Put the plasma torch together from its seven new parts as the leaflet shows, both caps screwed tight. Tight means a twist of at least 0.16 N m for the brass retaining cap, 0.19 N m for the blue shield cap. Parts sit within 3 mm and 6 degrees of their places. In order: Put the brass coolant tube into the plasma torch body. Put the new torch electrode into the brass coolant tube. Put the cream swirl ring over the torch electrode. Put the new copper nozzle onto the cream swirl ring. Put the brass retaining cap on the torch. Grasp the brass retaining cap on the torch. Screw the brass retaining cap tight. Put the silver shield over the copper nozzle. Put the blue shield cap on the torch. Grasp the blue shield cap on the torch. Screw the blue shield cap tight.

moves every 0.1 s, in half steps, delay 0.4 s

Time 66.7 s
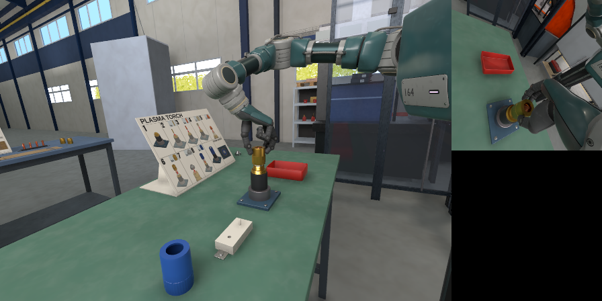C514 R522540406500600500597500525032t515524624i524571625m506572625r490543556l478542551e549466450

R503502499499508502500
R503502499500518500500
R503502499500534500500
R503502499500554500500t504525493e518508527
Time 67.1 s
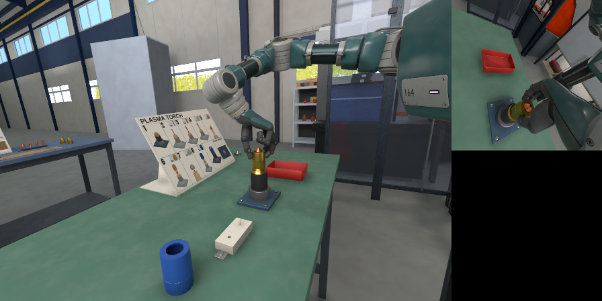C514 R522541406500600501597500525032t515524624i524570625m506571625r490543556l478542551e549467450

R503502499499578502500
R503502499499598502500e543508554
R504502500500608500500
R504502500500610500500e564502565
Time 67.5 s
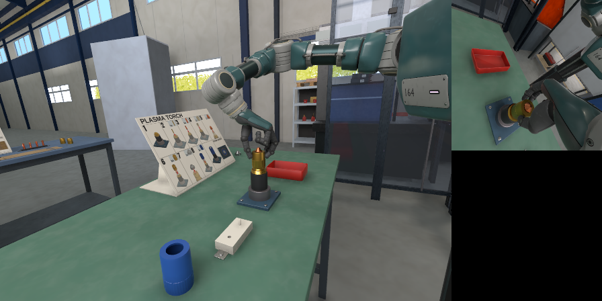C514 R522542406500600500600500507032t515524624i524570625m506571625r490543556l478542551e550468452

R504502497500610500500e573496565
R504500497499608502500e577490560
R504500497499608502500
R504502497500608500500e575476543
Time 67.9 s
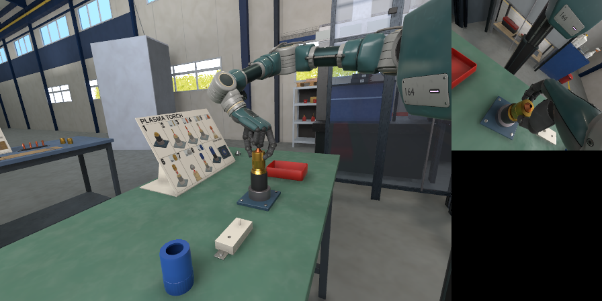C514 R522542406500600501573500432032t515524624i524570625m506571625r490543556l478542551e562469466

R504502497500600500500
R504502497499590502500
R504502497499576502500e529444501
R504502497500558500500
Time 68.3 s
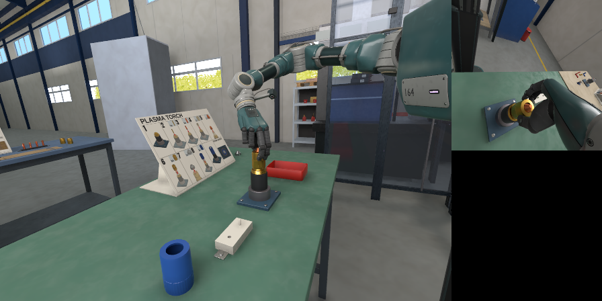C514 R522542406500600501503501400032t515524624i524570625m506571625r490543556l478542551e577465477

R504502497500544500500t503523493
R503502499500538500500e494448475
R504502497502536501500e496468485
R505502498503536499500e506504505
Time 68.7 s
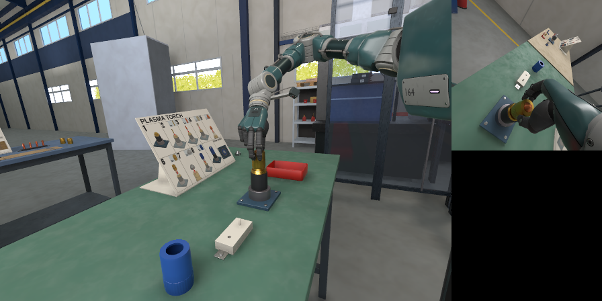C514 R522542406500600500449500414032t516524624i524570625m506571625r490543556l478542551e583454477

R504502495500544500500t502525492m500488495e515550528
R504502497500558500500e520588541
R502500496499570502500e508598533
R499500497499582502500t503525492i497487496m500486495e484586510
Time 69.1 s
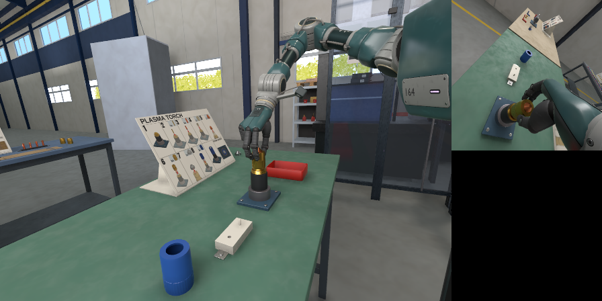C514 R522542405500600500428500430032t516524624i524570625m506571625r490543556l478542551e583447475

R499500497500594500500t503526491i497485496m500485495
R499500497500602500500t503527491
R499500497502606501500t503529490i498484496m500484495
R499500497502606501500e403504430
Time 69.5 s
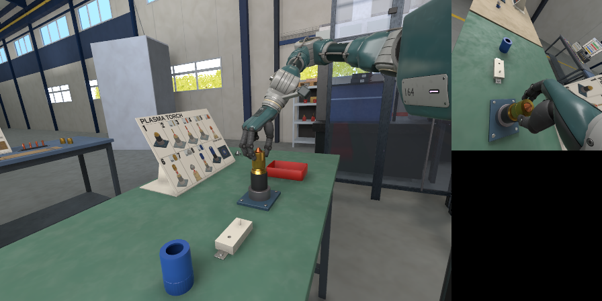C514 R523542405500600500406500465032t516525624i524571625m506572625r490543556l478542551e585461480

R499500497500608500500i498485496m499486495e408496424
R499500497500608500500t502528490i498486496
R499502497501608498500t502527491i498487496m500487495e433490423
R501502498501598498500e448464428
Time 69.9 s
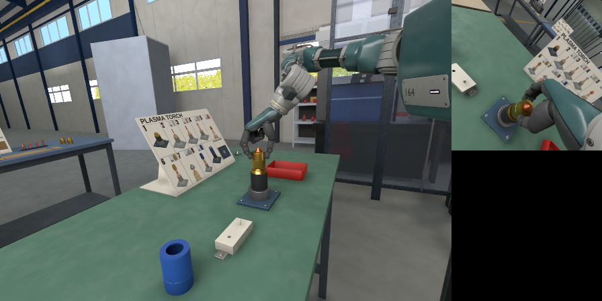C514 R522542405500600500408500538032t516524624i524570625m507571625r490543556l478542551e571469474

R501500498501580498500t503526492i498488497m500488496e465460440
R501500498501558498500t502515497i499493499m500493498e480470464
R504500497501538498500t501501500i500499500m499499500e487484476
Rt501499500i500501500m500501500e494490486
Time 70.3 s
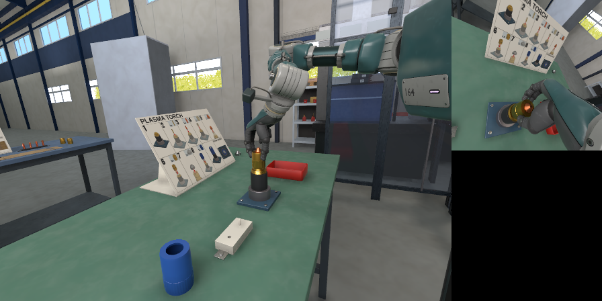C514 R522542405499600500462500592032t515523624i524569625m506571625r490543556l478542551e554469458

R502502496501498498500t500499500i500501500m500501500e499482493
R502502496500478500500t500498500i500502500m500501500e504482500
R502500496500458500500t500498500i500502500m500502500
R504498497500436500500t500493500i499507500m500507500r500499502l500499501
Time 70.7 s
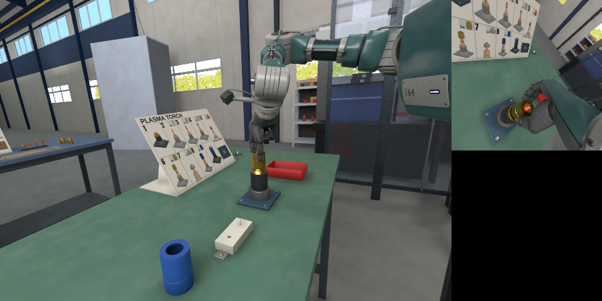C514 R522542405500600501499499600035t515522624i524571625m506572625r490543556l478542551e549462448

R504498497500414500500t500494500m500507500r500498506l500500503
R504498497500400500500t500496500i500504500m500504500r500499504l500499503
R503498499500394500500m500499500r500497504l501497504
R503498499500394500500m500498500r500498504l501498505e577490575
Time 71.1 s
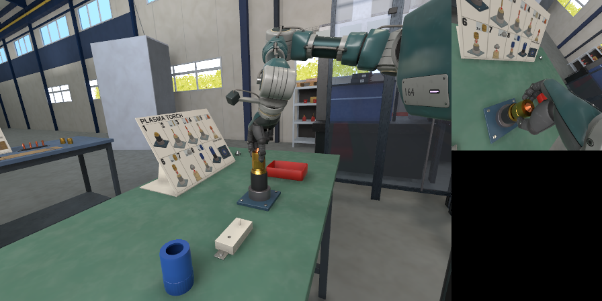C514 R522542405500600500477500597039t515520624i524573625m506574625r490543556l478542551e549459449

R504498497499396502500m500499500e589510581
R504498497499396502500e599534584
R503500499502394501500r500501502l500500502
R502500501500400500500
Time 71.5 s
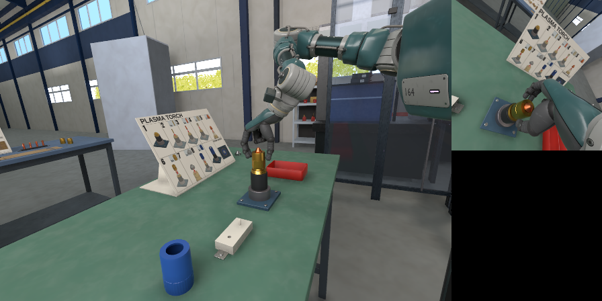C514 R522542405501600500417500556049t515515624i524578625m506579625r490540562l478539555e559456460

R503500499500416500500
R501498498498428499500e528460502
R501500498498436499500l501500500
R498498499497448501500
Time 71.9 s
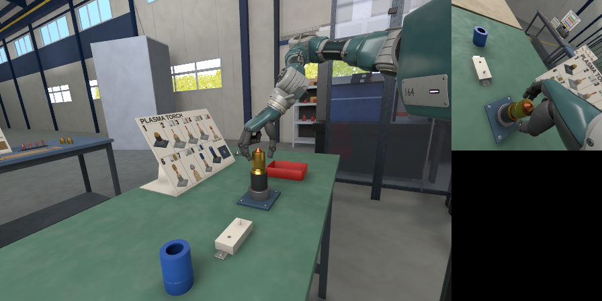C514 R523542405501600501404501474048t515515624i524578625m506578625r490540566l478539560e581459478

R498498499499458502500e493466483
R498498499500462500500e500510504
R501500498500462500500e511556528
R503500499500462500500
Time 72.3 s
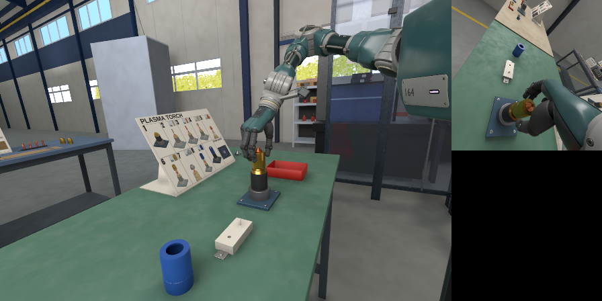C514 R523543405501600501424501435048t515515624i524578625m506578625r490540566l479539560e583452477

R503500499500454500500e510580529
R502498496500436500500e498596521
R503500499500420500500
R500500500500408500500
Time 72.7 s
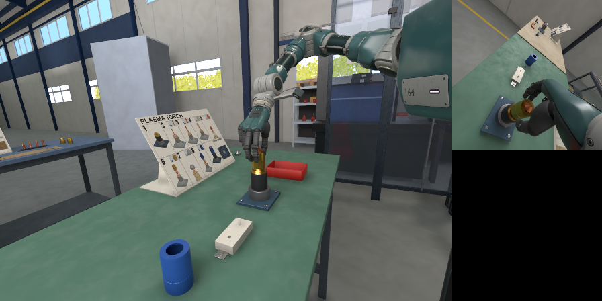C514 R522542406500600500448500415048t515515624i524578625m506578625r490540566l479539560e583456478

R499498497500398500500
R500500496500392500500
R500500496500392500500e422512446
R499500497502392501500
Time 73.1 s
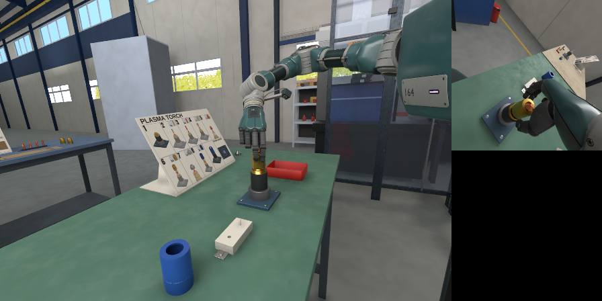C514 R523542406500600501501501400048t515515624i524578625m506578625r490540566l479539560e579471479

R499500497502392501500e429496436
R501500498503392499500e435482433
R499500497504392500500
R498500499504408502500e456488445
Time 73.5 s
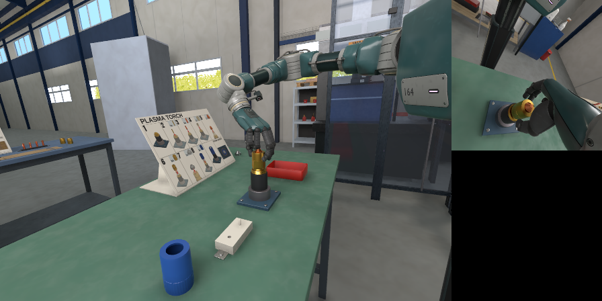C514 R522542406500600499565499424048t515515624i524578625m506578625r490540566l479539560e567474471

R498500499504428502500t500502500i500499500m500499500
R500500500504452502500t500507500i500493500m500493500
R501500498502472501500t500506500i500495500m500495500
R501498498502486501500t501514498i499494500m500494499r500500499l500500498
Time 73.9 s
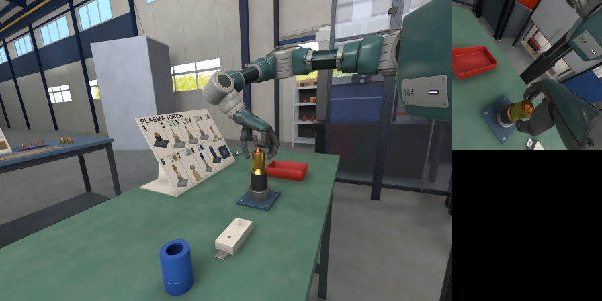C514 R522542405501600499600499492048t515515624i524578625m506578625r490540566l479539560e553473458

Rt500502500i500498500m500498500r500500501l500500499
Rt500498500i500496500m500501500
Rt500506499m500497499r500500501
Rt502523494i499490498m500490497r500500497l500501499
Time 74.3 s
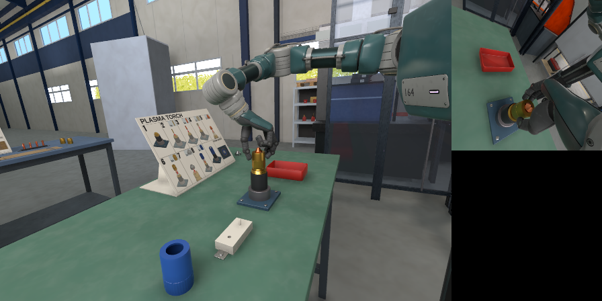C514 R522542406500600500597500524036t515522624i524573625m506573625r490540566l479539559e549471452

R501500498500506500500t503531490i498486496m500485495l501500497
R501500498500514500500t502528491m500487496r500500497
R503500499500532500500t503528491i498485496m500485496r500500497l501501498e508498511
R504500497500550500500t503529490m499485495r500500497l500500498
R504500497502572501500t504530490i498485496r500500497l500500498
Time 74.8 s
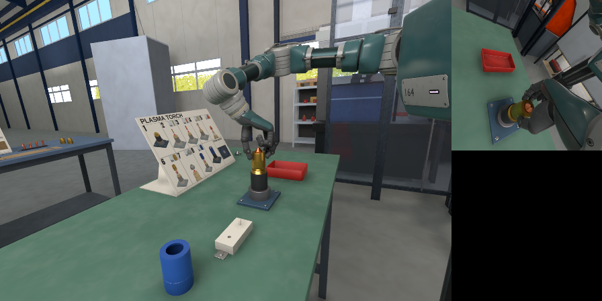C514 R522542406500600500597500524032t515524624i524570625m506572625r490540565l479539558e549471452

R504500497499594502500t504529490r500500497l500500498e542508552
R505500498499604502500t504530490m500485495l500501498
R503500499500606500500t503531489i498484496r500501497l500501498e561500561
R504500497500608500500t503529490i498485496m500486495l500501498
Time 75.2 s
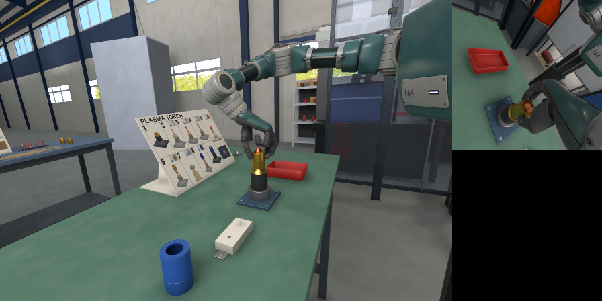C514 R522542406500600500600500502031t515524624i524570625m506571625r490540562l479540555e551471454

R504500497499608502500t503528491i498486496m500486496e578498563
R504500497499606502500t503526492m500487496r500501499l500501499
R504500497499606502500t503525492i498487496e579482548
R502500496499600502500t504524493i498488497m500488496
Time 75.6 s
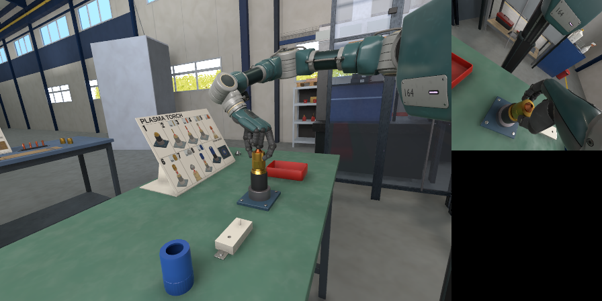C514 R522542406500600501576500435031t515524624i524569625m506571625r490540559l479540553e561472466

R501500498501590503500r499501499e552466521
R501500498502580501500e532448507
R503500499500568500500t503523493r500501499
R503500499500556500500t502523493r500501499
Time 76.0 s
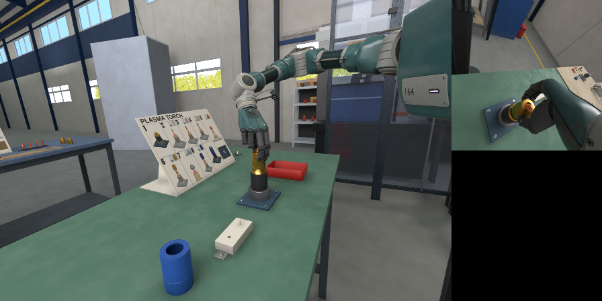C514 R523542406500600500496500400031t514524624i524570625m506571625r490541557l478542551e581469480

R504500497502552501500e512492503
R504500497502554501500e513528511
R504500497500562500500t502525493i498487497m500487496e514552518
R501500498500568500500
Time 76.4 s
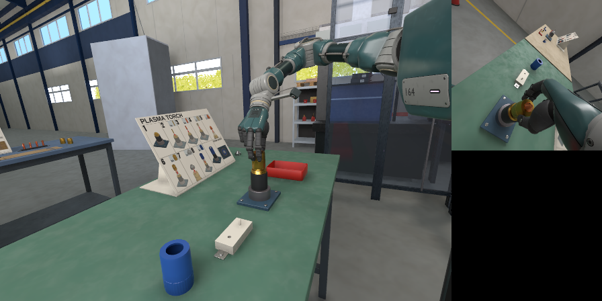C514 R522542406500600500448500414031t516524624i524570625m506571625r490542556l478542551e585461480

R501500498502576501500
R499500497502588501500
R499500497500598500500t502522493m500487496e430516466
R499500497500604500500
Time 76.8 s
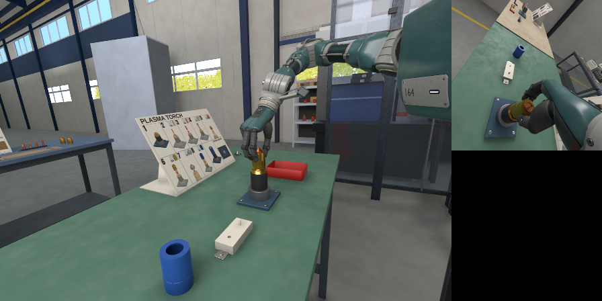C514 R523542405500600500415500447031t515525624i524570625m506572625r490543556l478542551e587466482

R499500497500608500500t502521494i498488497m499488496e404512437
R499500497500608500500
R499500497500608500500m499490497e417514428
R501500498501608498500e426488424
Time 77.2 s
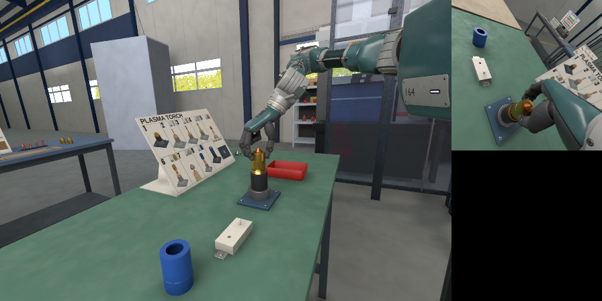C514 R523542405500600500401500511032t516524624i524570626m507571625r490543556l478542551e573471475

R501500498501604498500t502523493e438456421
R501500498501588498500e458444435
R501500498501568498500t501518496i499491498m500492498e475454452
R503500499501546498500t501506499i500497499m500497499e485472471
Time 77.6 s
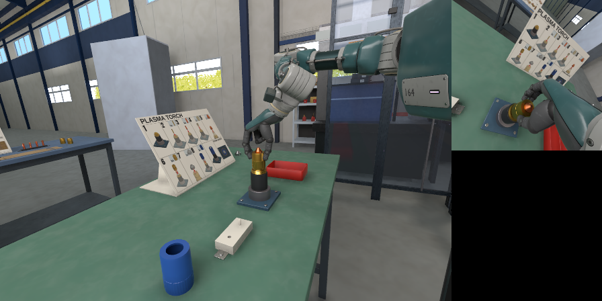C514 R522542405499600499431500572032t516524624i524569625m505571625r490543556l478542551e559473464

R503500499501526498500t501499500i500501500m500501500e493482483
R504500497499504497500t501499500
R502500496500486500500t501498500i500502500m500502500e502482496
R502500496500466500500t500498500i500502500m500502500
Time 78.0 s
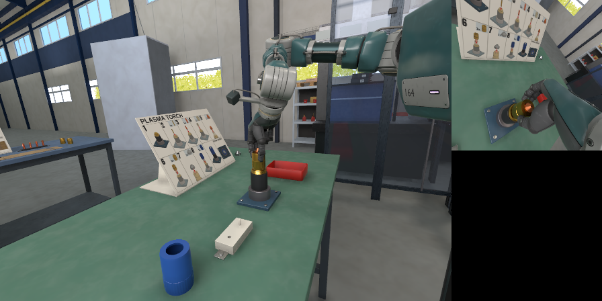C514 R522542405499600500493500600032t515524624i524570625m505571625r490543556l478542551e549463449

R502500496500446500500t500494500i500506500m500505500r500499501l500499501
R504498497500422500500i499506500m500506500r500499502l500500503
R504498497500404500500m501504500r500498506l500499503
R504498497502396501500m501501500r500499504l501498506
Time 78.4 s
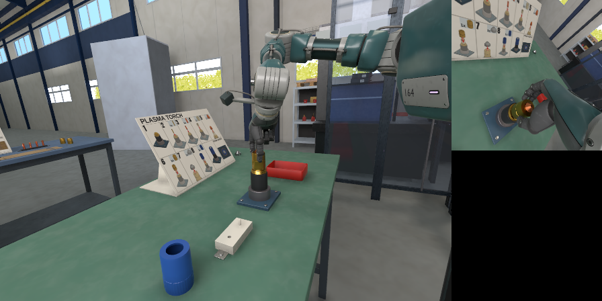C514 R522542405500600500495500600036t516521625i524571625m505573625r490543556l478542551e549460448

R503498499502394501500e570488572
R504498497500392500500t499500500r500498503l500500503e588506585
R504498497500392500500r500498503l500500502e601532594
R503498499499392502500r500499503
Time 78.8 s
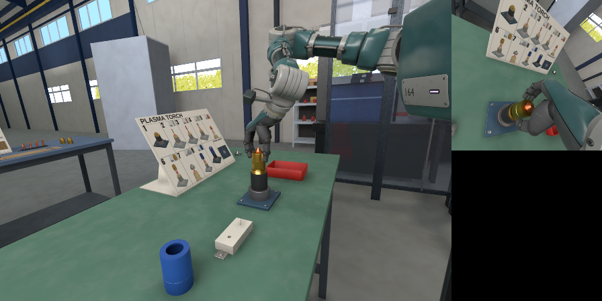C514 R522543405500600500444500583048t516516625i524578625m506579625r490541558l478541553e554457454

R502500501499396502500
R503500499500410500500r500501501l501500501e560478527
R501498498498424499500r500501501
R501498498498432499500r500501501
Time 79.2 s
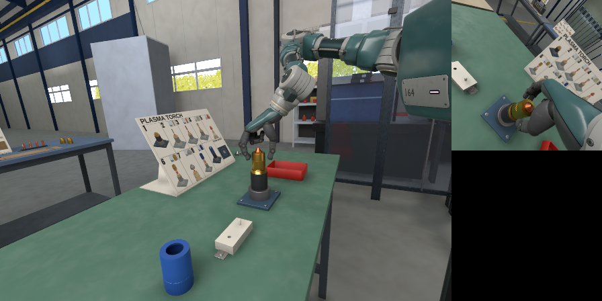C514 R522543405501600501402501517048t515515625i523578625m506578625r490539563l478540558e571459471

R500498500498442499500
R498498499500456500500r500500501e490462480
R496498498499462502500e502512505
R501500498500462500500e511554528
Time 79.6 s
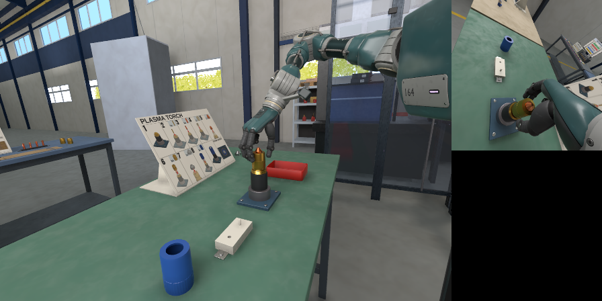C514 R523543405500600501416501446048t515515625i523578625m506578625r490540565l479539560e583452477

R503500499500462500500
R504500497500458500500e510578529
R502500496500440500500e500594522
R501500498500422500500e481586506
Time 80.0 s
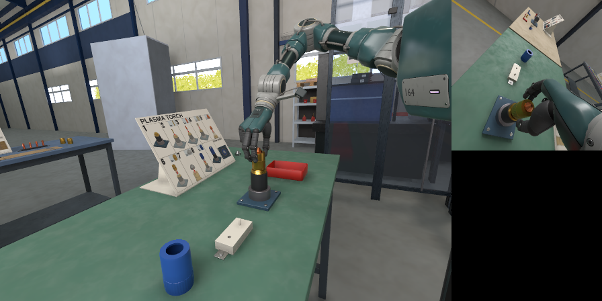C514 R522542405500600500438500421048t515515625i523578625m506578625r490540566l479539560e583452476

R500498500500410500500
R501498498500400500500
R502500496500394500500e427520458
R499500497500392500500
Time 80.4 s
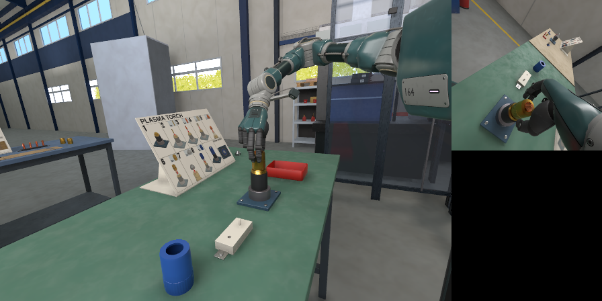C514 R522543406500600501465501406048t515515625i523578625m506578625r490540566l479539560e583464480

R499500497502392501500e421506439
R501502498503392499500
R499500497503390499500e431486431
R499500497502392501500e441476433
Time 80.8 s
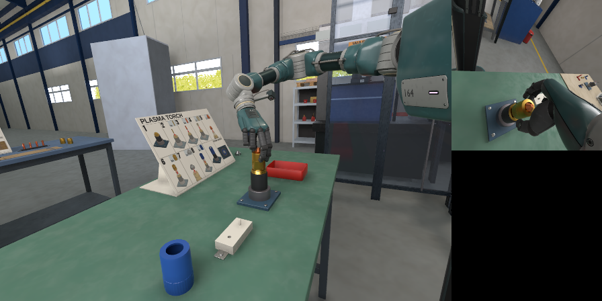C514 R522542406499600500545500411048t515515625i523578625m506578625r490540566l479539560e568474472

R498500499504404502500
R500500500504424502500t500501500i500499500
R501500498504448502500t500506500i500494500m500494500
R501500498504468502500t500511500i500489500m500489500
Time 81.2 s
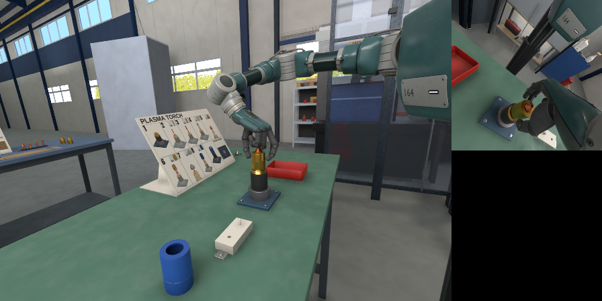C514 R522543406500600499592499461048t515515625i523578625m506578625r490540566l479539560e557474462

R501500498502482501500t501511498i500495499m500495499r500500499l500500499
Rt500499500i500499500m500499500r500501500l500499500e496492494
Rt501511498i499493499m500494498r500500499l500500499
R501498498t502526493i499485497m499486496r500500497l500500498
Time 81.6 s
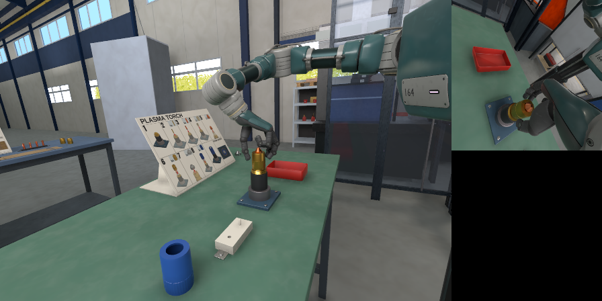C514 R522543406500600499598500520042t515518625i523575626m506575625r490540566l479539560e550472452

Rt504540484i498479493m499480492l501500497
Rr500500497l501501497
R501498498502502501500t503537486i497481495m500481493r500500497
R502498496502508501500t502528491i498486497m500485495r500500497l501500498
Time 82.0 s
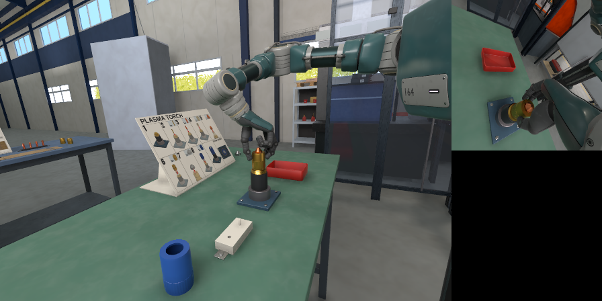C514 R522543406500600500597500525034t515522624i523571626m506571625r490540565l479539559e549471452

R502498496500518500500t501523493i498488497m500487496r500500497l500500498
R503498499500536500500t501520495i499490498m500489497r500500497l500500498
R503500499500556500500t501516496i499491498m500491498l500500498
R503500499500580500500t501514497i499493498m500492498r500501498l500501498e530508539
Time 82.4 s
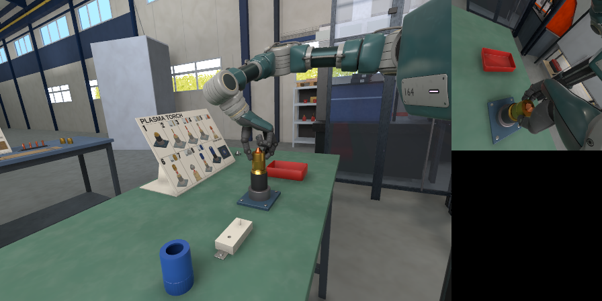C514 R522543406500600500597500524031t515524624i524569625m506571625r490540561l479540556e549471452

R503500499500598500500t501513497
R503500499499606502500t502512497i498494498l500501499e557500561
R504500497499608502500t502517496i498491498m500490497r499501499l500501499
R504498497499608502500t503522494i498489497m500487496e572496562
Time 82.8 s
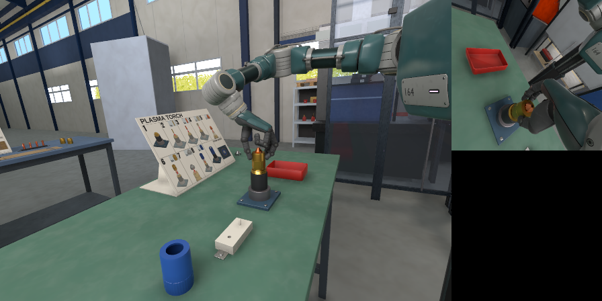C514 R522543406500600501600500491032t514523624i525569626m506571626r491540558l479540553e553472457

R503498499499608502500t504529491i498485496m499484494r499501499
R503498499499608502500r500502499e579488552
R501498498499606502500
R501498498499596502500
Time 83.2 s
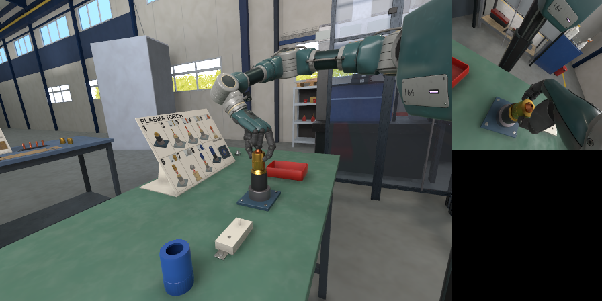C514 R522543406500600501572501430033t514523624i524570625m506571626r490541557l478541552e562473467

R501500498501588503500t503527491e548460519
R501500498502578501500t502525492i498486496m500485495e526438502
R501500498500564500500t502524493
R503500499501554503500t501523493i498487497m500486495e513474500
